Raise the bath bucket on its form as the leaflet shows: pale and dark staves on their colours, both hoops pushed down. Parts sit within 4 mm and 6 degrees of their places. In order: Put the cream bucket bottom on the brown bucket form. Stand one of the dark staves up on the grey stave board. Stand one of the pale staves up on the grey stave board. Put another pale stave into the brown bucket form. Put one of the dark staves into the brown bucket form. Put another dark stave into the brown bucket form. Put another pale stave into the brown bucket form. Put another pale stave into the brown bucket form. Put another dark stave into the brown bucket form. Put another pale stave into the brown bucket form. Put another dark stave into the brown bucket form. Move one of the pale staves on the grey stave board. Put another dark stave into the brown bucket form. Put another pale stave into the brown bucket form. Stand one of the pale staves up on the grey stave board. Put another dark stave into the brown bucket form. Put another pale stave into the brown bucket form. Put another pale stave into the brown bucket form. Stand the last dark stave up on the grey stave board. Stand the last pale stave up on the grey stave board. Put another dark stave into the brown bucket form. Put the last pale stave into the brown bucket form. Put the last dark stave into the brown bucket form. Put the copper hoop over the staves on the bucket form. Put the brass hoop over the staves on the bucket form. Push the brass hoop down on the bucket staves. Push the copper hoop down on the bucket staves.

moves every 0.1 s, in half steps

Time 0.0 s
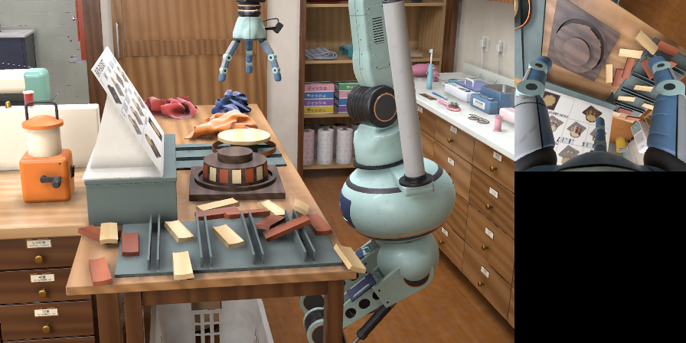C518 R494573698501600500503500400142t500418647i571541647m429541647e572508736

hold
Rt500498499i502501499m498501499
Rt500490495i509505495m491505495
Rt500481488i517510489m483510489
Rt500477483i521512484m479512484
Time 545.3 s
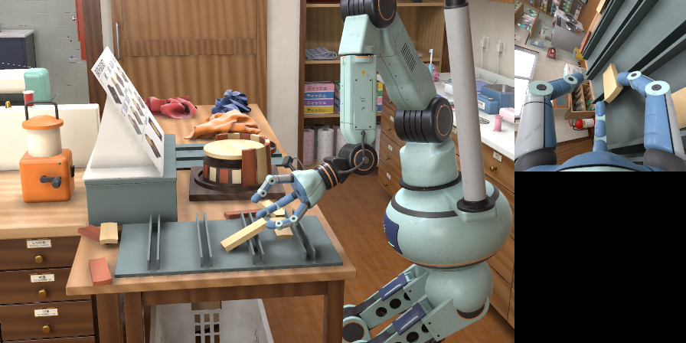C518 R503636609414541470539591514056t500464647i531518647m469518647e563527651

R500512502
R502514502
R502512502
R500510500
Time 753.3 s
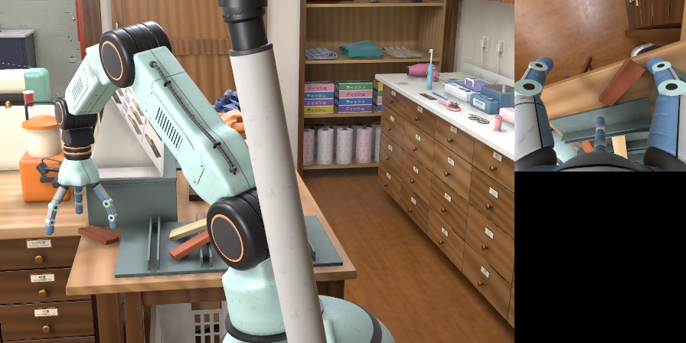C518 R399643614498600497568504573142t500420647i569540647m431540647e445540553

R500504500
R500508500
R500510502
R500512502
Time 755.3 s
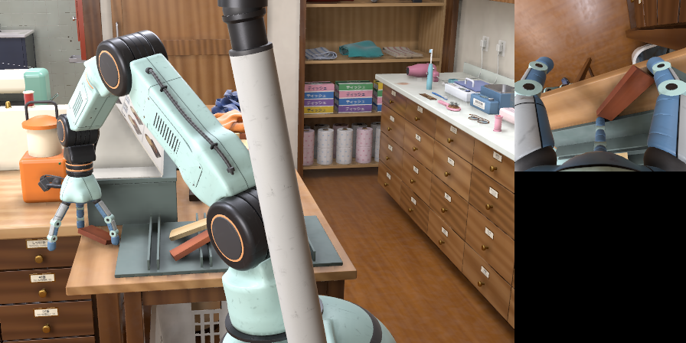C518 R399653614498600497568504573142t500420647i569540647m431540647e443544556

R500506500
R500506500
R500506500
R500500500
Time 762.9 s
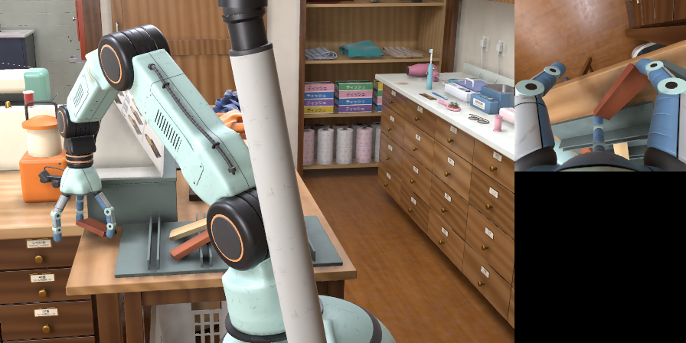C518 R400647614498600497570503571117t500436649i560530647m439530647e445542554

R552458472497538496500
R570460462495552497500
R581462456493560495500
R585466455491564496500
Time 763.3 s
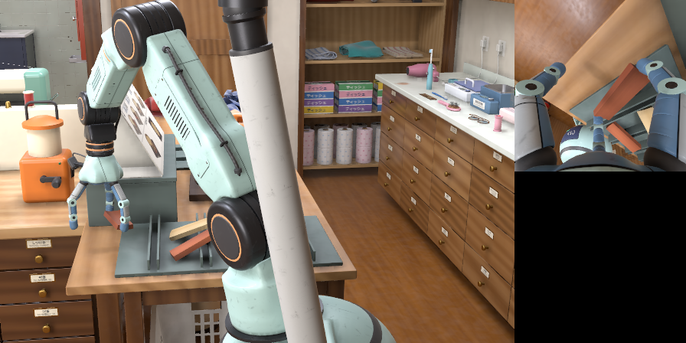C518 R416638605499600495592503538117t500436649i560529647m439530647e453530546

R589466454491566496500
R589466454491566496500
R587470456491564498500
R593482467491564498500
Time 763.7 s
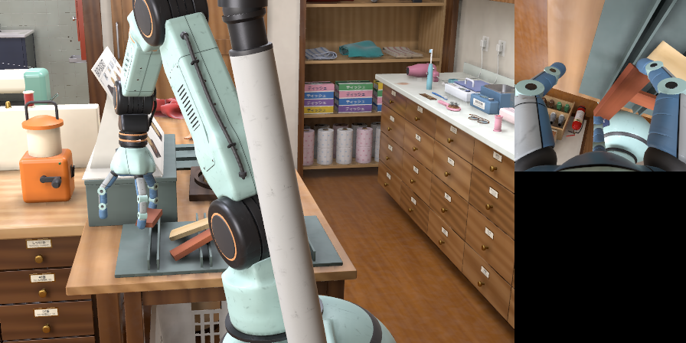C518 R435632595496599490599503489117t500436649i560529647m439530647e463520537

R601490476489564498500
R605496484490564500500
R605500486492564502500
R605502486492564502500
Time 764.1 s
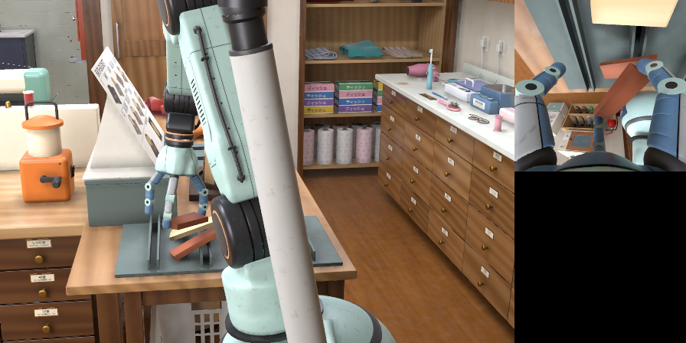C518 R457631591488599487583502444117t500436649i560529647m439530647e473515532

R605502486492564502500
R605502486493564503500
R603502486494564503500
R604504490495564505500
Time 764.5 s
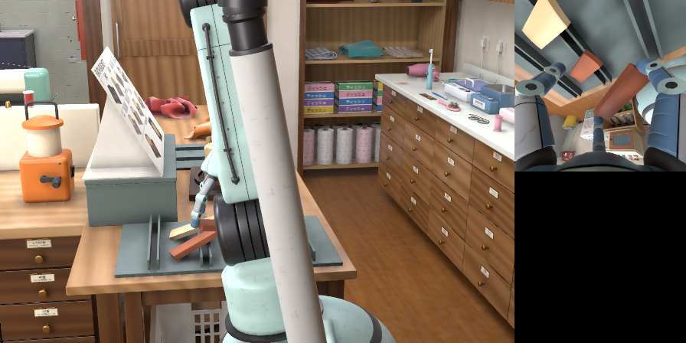C518 R480631588479597491546501411117t500436649i560529647m439530647e480512530

R600510499495562505500
R593522516495564505500
R584536533497562505500
R579542542499560504500
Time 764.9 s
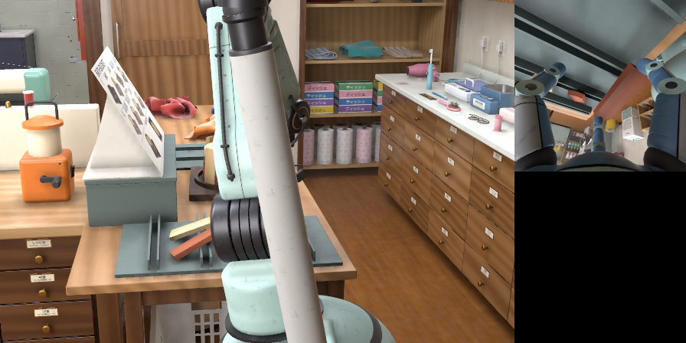C518 R499637593471596500500500400117t500436649i561529647m439530647e489513537

R571542541499556504500
R551536531501540504500
R530528519500524502500
R514518509
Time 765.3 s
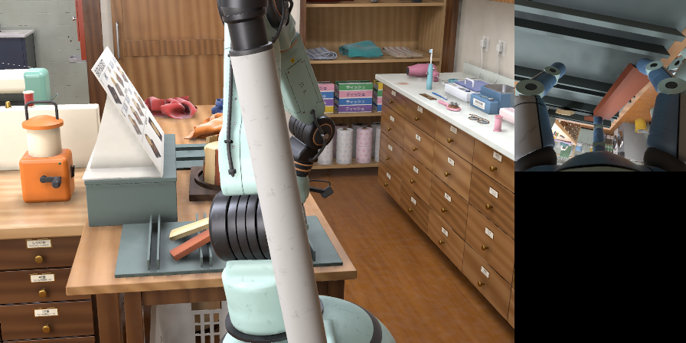C518 R508644598469595507474498404117t500436649i561529647m439530647e497517546

R503510504
hold
hold
R500500500
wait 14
R498502498
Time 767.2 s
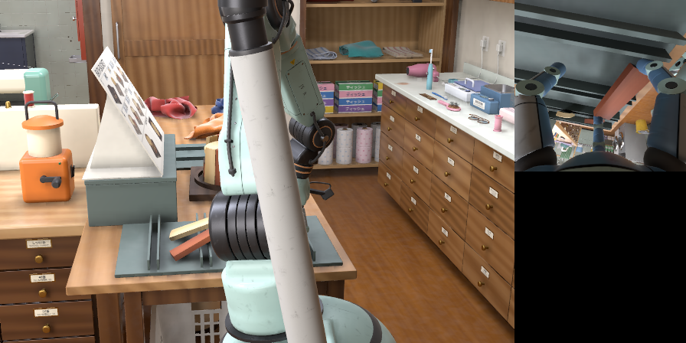C518 R508645598470595507474499403117t500436649i561529647m439530647e498518547

R495504497
R495506495
R495508495
R495508497
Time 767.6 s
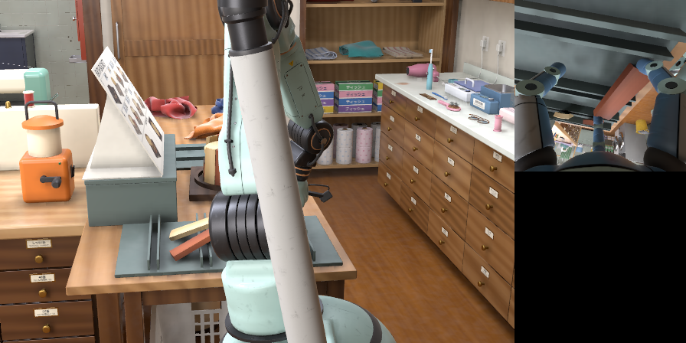C518 R507646597470595507474499403117t500436649i561529647m439530647e497518548

R498506498
R498506500
R500500500
hold
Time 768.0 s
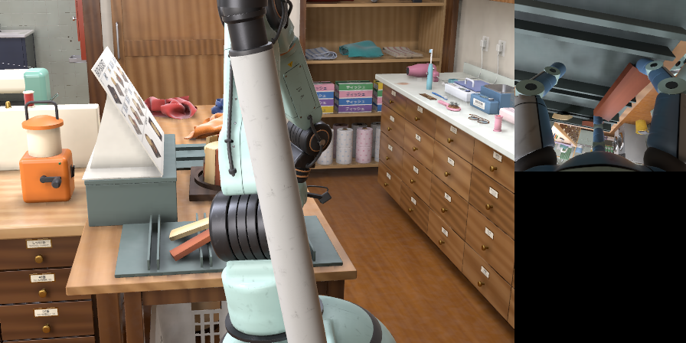C518 R507646597470595507474498403117t500436649i561529647m439530647e497518548

R500500500
hold
hold
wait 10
Ri488497502m513496502
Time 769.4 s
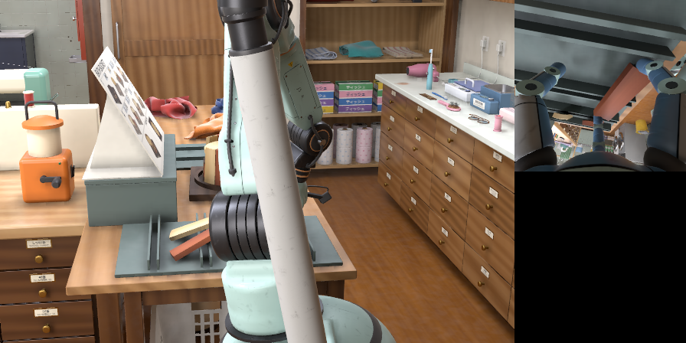C518 R507646597470595507474499403117t500436649i561529647m439530647e497518548

Rt500498500i490498502m510498502
Rt500493499i498503501m502503501
Rt500488498i505507500m495507500
Rt500489498i507508499m493508499
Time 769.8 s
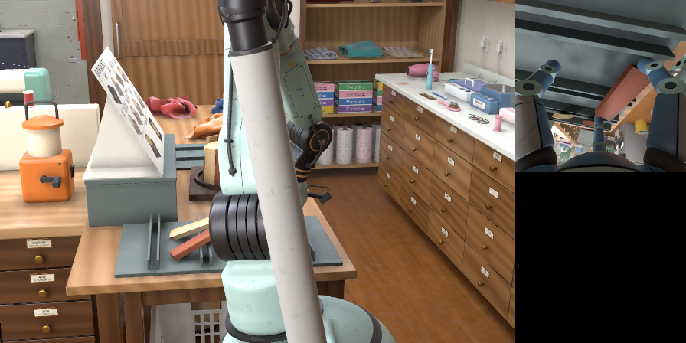C518 R507646597470595507474499403127t500427648i562531648m436534648e497518548

Ri508509498m494507498
Rt500497499i507510497m497504499
Ri507509497
Ri505506498m501500500
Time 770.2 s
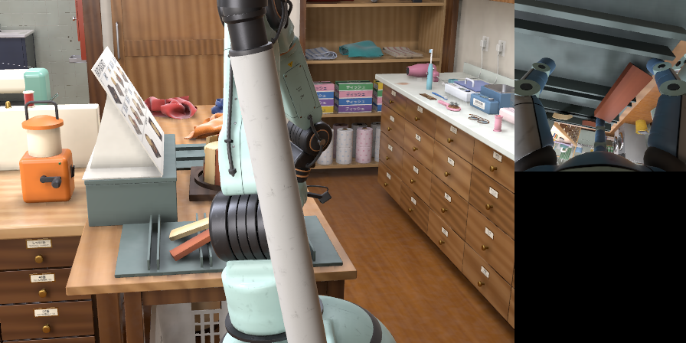C518 R507646597470595507474499403142t500423647i569541646m432540646e497518548

Rm501499500
hold
Ri500499500
Ri499499500
Ri498498500
Ri498498501
Ri498497501
R500498500
R502490500i498497501
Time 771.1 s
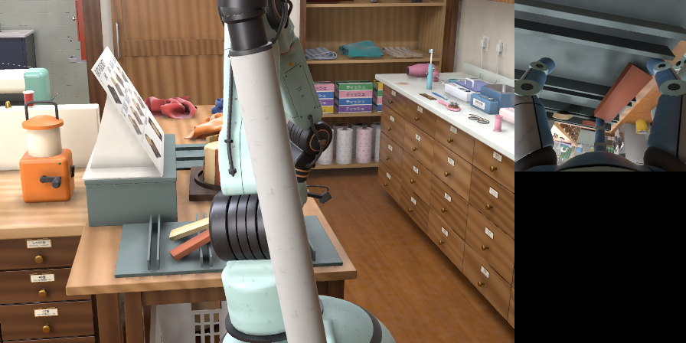C518 R507646597470595507474499403140t500422646i568540646m433539646e497518548

R506480497
R507466497
R507454497
R506450499
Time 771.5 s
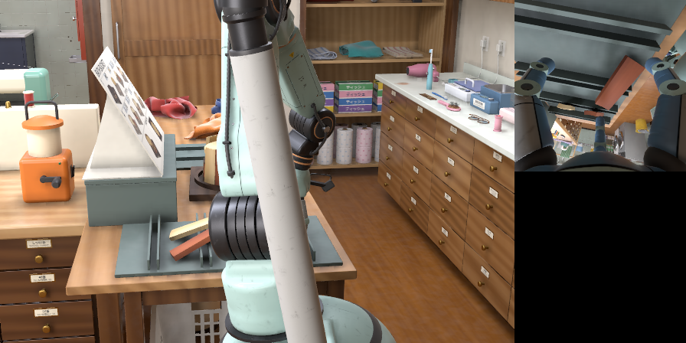C518 R509638597470595507474499404139t500422646i567538647m433539646e496515543

R504454499
R502470500
R500488500500500500500
hold
